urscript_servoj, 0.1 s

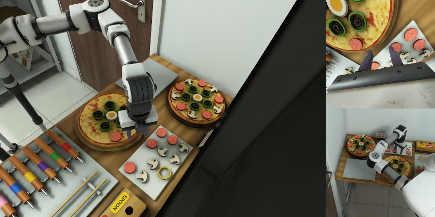R joints -19 100 92 97 80 88 2, 696 -262 70, -2 0 -100, 98 18 -2, 46. Torso joints 564. Base. Camera 669 -612 674, 17 59 -79, 98 -14 11
servoj([-0.3294, 1.7417, 1.5986, 1.6864, 1.3889, 1.5292, 0.0380])
rq_move(149)
set_torso([0.564])
set_base([0.000, 0.000, 0.0000])

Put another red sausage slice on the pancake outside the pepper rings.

servoj([-0.2725, 1.7146, 1.6299, 1.5406, 1.4154, 1.5215, 0.1295])
